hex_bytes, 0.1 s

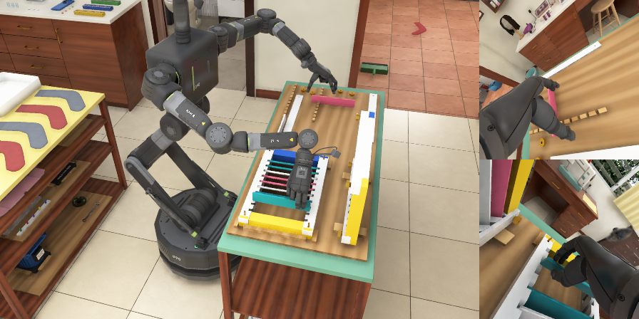R 185 1081 1099, -4 100 -4, -27 -5 -96, 18, tips 15 30 124, 23 63 126, 6 63 125, -10 42 63, -22 40 57. L 346 1031 1779, 0 100 -1, -99 0 12, 96, tips 15 12 123, 24 -106 124, 6 -107 126, -10 -40 66, -21 -39 59. Base. Camera 1171, -2 63 78, 100 3 0

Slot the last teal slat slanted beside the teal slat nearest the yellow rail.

7DE80280381380080ECEB80080080080080080080080080080080080080080080080080080080080080000E800800800800800800800800800800800800800800800800800800
